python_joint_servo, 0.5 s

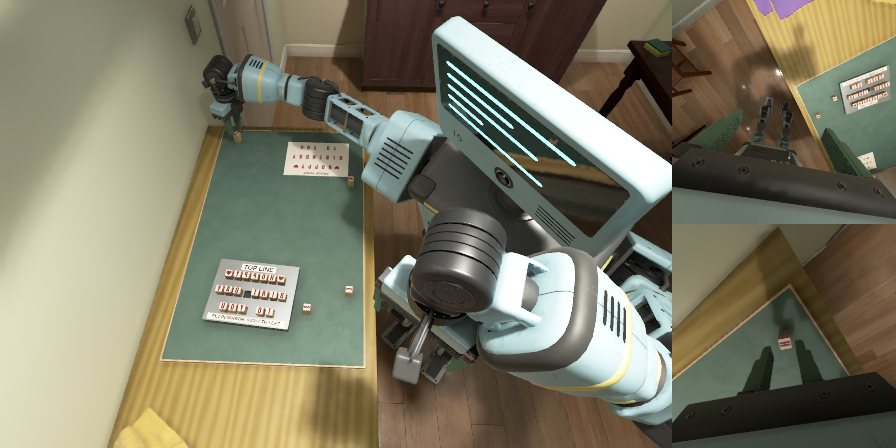R joints -29 74 73 46 -109 96 14, 146 -858 70, 2 1 -100, -96 -29 -2, 31. L joints 152 6 -80 66 -58 115 -109, 432 10 446, 0 0 -100, 0 -100 0, 110. Torso joints 427. Base. Camera 617 33 949, -40 -37 -84, -67 74 0
right.servo_j([-0.502, 1.292, 1.267, 0.799, -1.894, 1.674, 0.236])
right.gripper.move(0.031)
left.servo_j([2.652, 0.105, -1.397, 1.158, -1.019, 2.011, -1.903])
left.gripper.move(0.110)
torso.move(0.427)
base.move(0.000, 0.000, 0.000)

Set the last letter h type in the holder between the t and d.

right.servo_j([-0.496, 1.296, 1.237, 0.787, -1.883, 1.654, 0.237])
